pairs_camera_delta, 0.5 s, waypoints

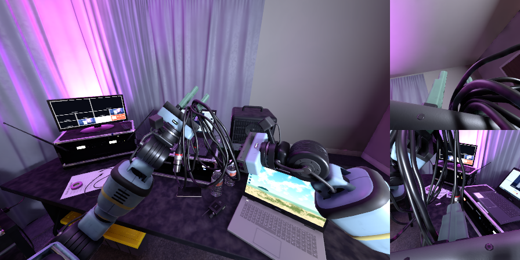R 83 54 435, -77 -5 64, 53 -61 59, 0. L 14 -101 397, 62 -79 5, 79 61 -13, 28. Head 14 23. Camera 701, 0 -92 -39

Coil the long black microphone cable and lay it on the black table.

R: position x=-43 y=+44 z=-23 rotation rx=+0.0 ry=-0.1 rz=-0.1 | L: position x=+0 y=-1 z=+0 rotation rx=-0.2 ry=+0.1 rz=+0.0 grip=+6 | head pan=+0.2 tilt=+0.0
